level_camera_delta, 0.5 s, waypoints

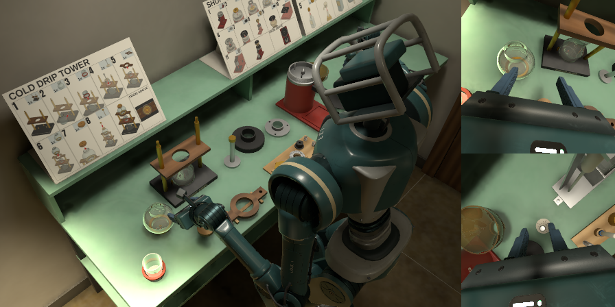R 517 1125 1558, -10 92 38, 97 0 25, 40. L -151 1125 802, -48 64 59, 75 -5 66, 78. Base. Camera 1244, 0 74 68, 100 0 0

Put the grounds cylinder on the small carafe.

R500500500 L435504330457478460500 B500500500
